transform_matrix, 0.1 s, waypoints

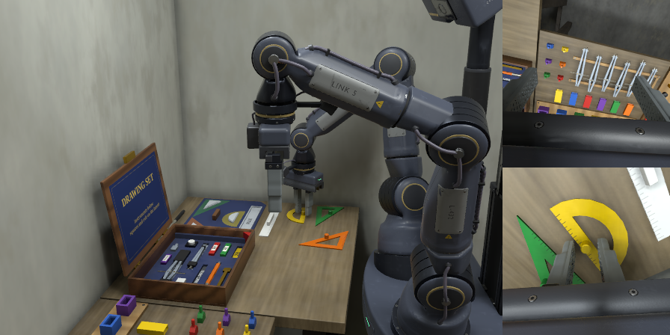R 322 -352 20, 0 0 -100, 80 -59 0, 26. L 375 321 345, 0 0 -100, 0 100 0, 110. Base. Camera 341 1212 695, 8 -94 -33, -100 -8 -3
right matrix: 0.593 0.805 -0.004 0.322 0.805 -0.593 0.003 -0.352 0.000 -0.005 -1.000 0.020; gripper: 0.026
left matrix: -1.000 0.000 -0.002 0.375 0.000 1.000 -0.001 0.321 0.002 -0.001 -1.000 0.345; gripper: 0.110
base: 0.000 0.000 0.000

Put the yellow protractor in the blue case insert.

right matrix: 0.594 0.805 -0.003 0.323 0.805 -0.594 0.002 -0.352 0.000 -0.004 -1.000 0.018; gripper: 0.007
left matrix: -1.000 0.000 -0.001 0.375 0.000 1.000 -0.001 0.322 0.001 -0.001 -1.000 0.344
base: 0.000 0.000 0.001
